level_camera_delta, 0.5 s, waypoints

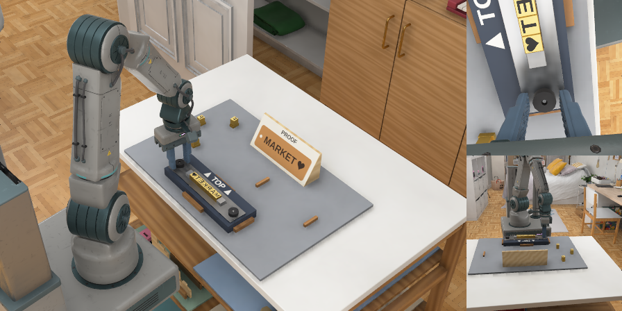R -139 1163 1304, 0 100 0, -83 0 -56, 33. Camera 1218, 0 66 75, 100 0 0

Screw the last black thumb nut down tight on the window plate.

R500500500500361499501
